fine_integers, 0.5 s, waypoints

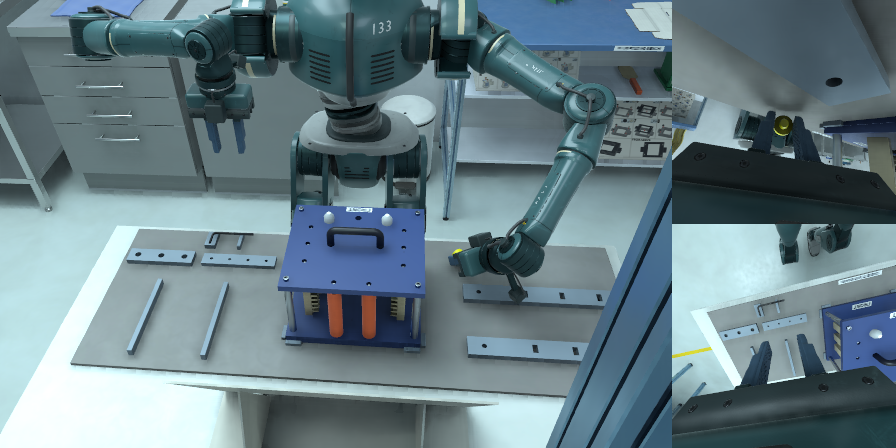R 337 -218 278, 0 0 -100, 0 100 0, 37. L 366 241 31, -62 -38 -68, 51 -86 3, 25. Base. Camera 1233 100 901, -74 -10 -67, -10 99 -4
33689,-21792,27844,-14,-31376,-4,3664,36568,24101,3107,25978,6880,-11130,2473,0,0,0

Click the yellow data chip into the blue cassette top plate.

33708,-21799,27866,-15,-31377,-4,3664,36500,24169,4305,25979,6883,-11127,3830,-13,3,0
